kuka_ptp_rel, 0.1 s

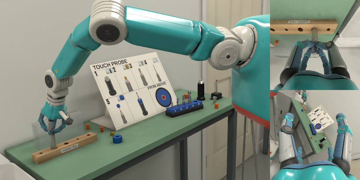R joints 16 38 20 117 -65 86 -122, 378 -256 310, 16 97 -17, 97 -19 -14, 126, tips 0 -73 123, 72 0 123, 0 72 123, -72 0 123. L joints 18 111 -67 82 128 -24 -48, 305 774 100, 37 22 -90, -91 29 -31, 14, tips 0 11 122, 12 0 122, 0 -17 123, -15 0 123. Torso joints 514. Base. Camera -744 698 493, 94 -21 -26, -23 -97 -6

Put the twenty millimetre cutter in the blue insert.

R: PTP_REL {A1 0.07, A2 -0.01, A3 -0.10, A4 0.04, A5 -0.09, A6 -0.06, A7 0.07}
L: PTP_REL {A1 0.21, A2 0.72, A3 0.40, A4 0.40, A5 -0.15, A6 -0.70, A7 0.40}
L: GRIP(0.5)
L: SET_thumb({thumb_x 0.0, thumb_y -2.9, thumb_z -2.2})
L: SET_index({index_x -2.6, index_y 0.0, index_z -3.1})
L: SET_middle({middle_x 0.0, middle_y 3.3, middle_z -3.1})
L: SET_ring({ring_x 2.9, ring_y 0.0, ring_z -3.2})
